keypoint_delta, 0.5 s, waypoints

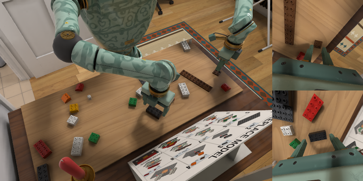R 77 632 357, 0 100 0, 81 0 -58, 78. L 391 628 574, 0 100 -1, 64 1 77, 29. Base. Camera 1470, 0 82 57, 100 0 0

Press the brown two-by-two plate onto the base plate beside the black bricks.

R500525499501500501500500499 L500500500 B500500500
